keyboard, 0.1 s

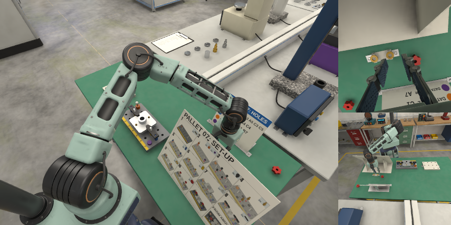R 212 720 372, -1 100 1, -65 -1 76, 38. Base. Camera 1655, -1 77 64, 100 2 0

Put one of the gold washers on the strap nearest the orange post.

> d2 f7 s3
